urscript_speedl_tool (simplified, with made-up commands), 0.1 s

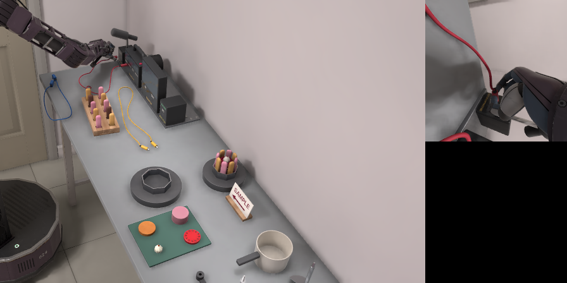R -322 1249 2022, 61 70 38, -53 0 85, 3, tips 15 28 90, 16 49 92, 5 38 53, -9 36 47, -18 35 43. Base. Camera 1295, 7 64 76, 99 -11 0

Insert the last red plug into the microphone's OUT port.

speedl(in_tool([0.000, 0.000, 0.000, 0.00, 0.00, 0.00]), a=5)
rq_move(255)
set_thumb([0.000, 0.000, 0.000])
set_index([0.000, 0.000, 0.000])
set_middle([0.000, 0.000, 0.000])
set_ring([0.000, 0.000, 0.000])
set_little([0.000, 0.000, 0.000])
set_base([0.000, 0.000, 0.00])
